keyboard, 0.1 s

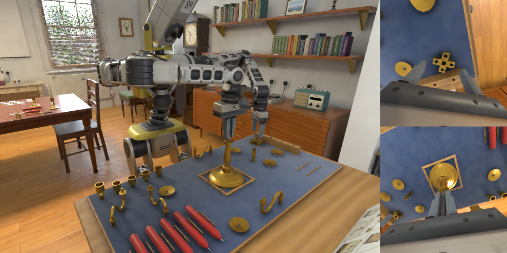R 135 299 722, 0 100 0, -86 0 -52, 11. L 340 419 1037, 0 100 -1, -8 0 100, 83. Base. Camera 1316, 0 35 94, 100 1 0

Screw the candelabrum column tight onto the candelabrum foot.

R> z14
